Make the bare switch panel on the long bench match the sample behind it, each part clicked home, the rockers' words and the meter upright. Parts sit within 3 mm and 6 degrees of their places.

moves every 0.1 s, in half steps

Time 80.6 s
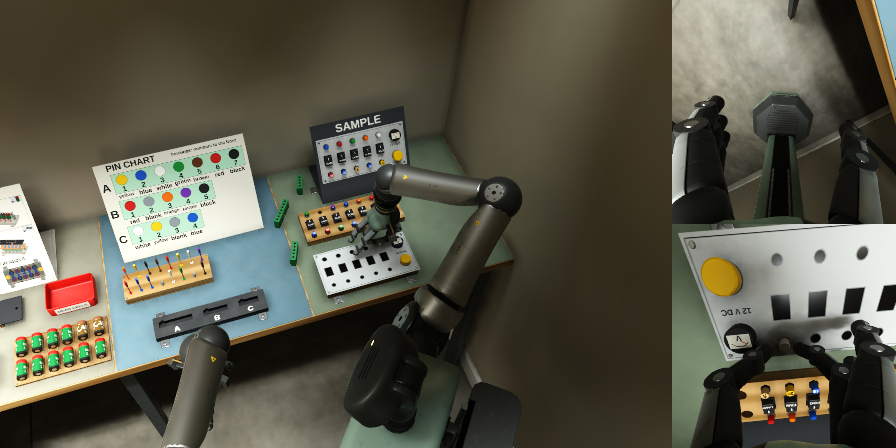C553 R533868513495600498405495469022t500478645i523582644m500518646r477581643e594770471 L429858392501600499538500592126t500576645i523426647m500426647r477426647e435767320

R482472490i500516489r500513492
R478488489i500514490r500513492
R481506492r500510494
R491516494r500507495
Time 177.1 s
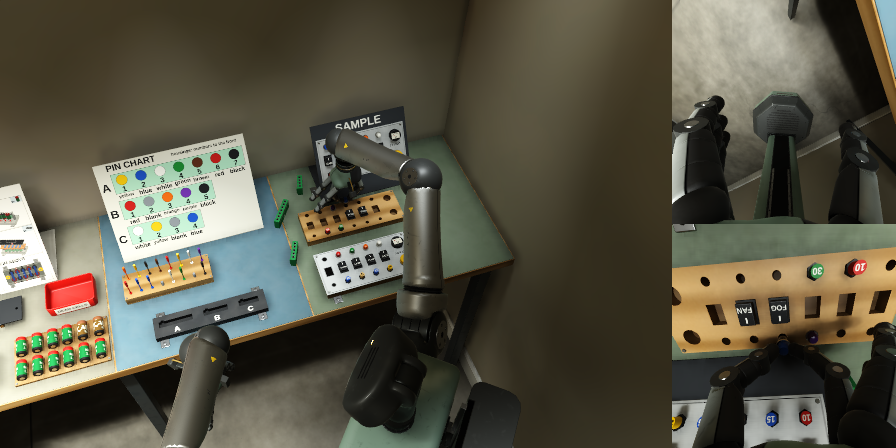C553 R508865549500600500405500469008t500486644i523596634m500512646r477596634e552772487 L429858392501600499538500592126t500576645i523426647m500426647r477426647e435767320

R481464430i500493505r500493505
R475486412t500509496i500493504m500484493r500493504
R474496408500500502500t500505498i500493504m500490496r500493504
R473498404i500493504r500493504e531492491
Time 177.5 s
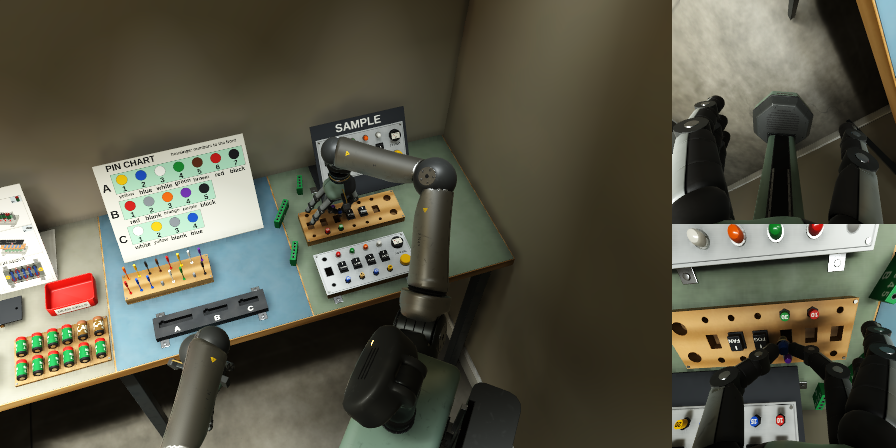C553 R503861532500600501405500469009t500485644i523588640m500512646r477588640e560768484 L429858392501600499538500592126t500576645i523426647m500426647r477426647e435767320

R473498404497500503500t500506498i500493504r500493504e524494493
R474498406t500507498i500493504m500489496r500493504
R474500408i500494503
R473500410500500502500r500497501
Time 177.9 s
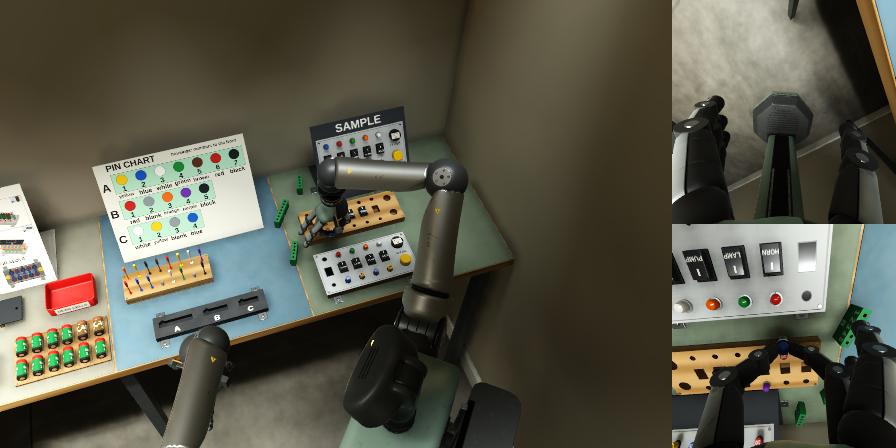C553 R497861512498600500405498469009t500485644i523580644m500512646r477581644e565767483 L429858392501600499538500592126t500576645i523426647m500426647r477426647e435767320

R478506425
R485514441r500498501
R491520467
R497522485
